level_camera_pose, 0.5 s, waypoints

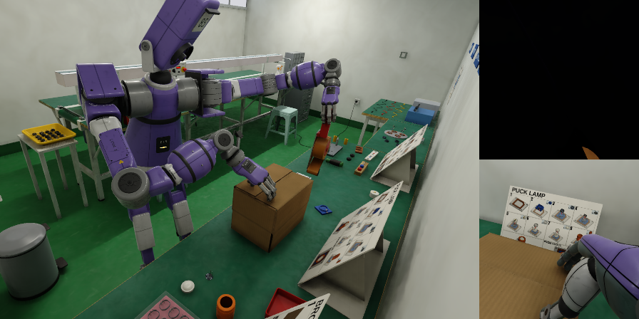R 119 510 777, 32 90 28, 76 -7 -64, 73, tips 17 3 124, 21 91 126, 4 92 125, -11 92 121. L 397 350 1084, 18 98 -10, 35 3 94, 15, tips 10 -25 124, 26 -53 125, 4 -57 127, -12 -46 120. Base. Camera 1522, 4 46 89, 100 -8 0
R530628444532590528576493436073t500500500i500500500m500500500r500500500 L599587521518598490535503594015t500500500i500500500m500500500r500500500 B500500500

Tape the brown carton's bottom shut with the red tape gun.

R530629444531590529576495436074t499500500r499500500 L592583516508598484561507579001t508464487i493516492m500515493r500499500
